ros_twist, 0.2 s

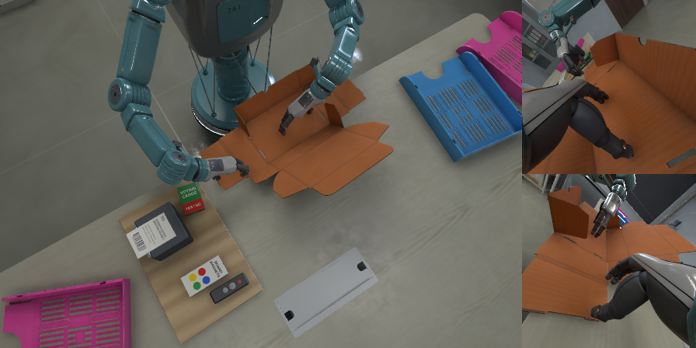R 565 -318 784, 3 13 -99, 34 93 13, 60, tips 15 9 125, 21 85 126, 4 84 125. L 519 -35 765, 1 -2 -100, -6 100 -2, 96, tips 16 10 123, 21 -106 124, 4 -106 125. Base. Camera 902 -425 1744, -28 18 -94, 55 84 0

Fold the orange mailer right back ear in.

right_twist: {linear: {x: 0.160, y: -0.105, z: -0.015}, angular: {x: -0.02, y: -0.01, z: -0.41}}
right_gripper: {position: 0.060}
right_thumb: {thumb_x: 0.000, thumb_y: 0.000, thumb_z: 0.000}
right_index: {index_x: 0.000, index_y: 0.000, index_z: 0.000}
right_middle: {middle_x: 0.000, middle_y: 0.000, middle_z: 0.000}
left_twist: {linear: {x: 0.000, y: 0.000, z: 0.000}, angular: {x: 0.00, y: 0.00, z: 0.00}}
left_gripper: {position: 0.087}
left_thumb: {thumb_x: 0.000, thumb_y: 0.000, thumb_z: 0.000}
left_index: {index_x: 0.000, index_y: 0.000, index_z: 0.000}
left_middle: {middle_x: 0.000, middle_y: 0.000, middle_z: 0.000}
cmd_vel: {linear: {x: 0.000, y: 0.000}, angular: {z: 0.00}}
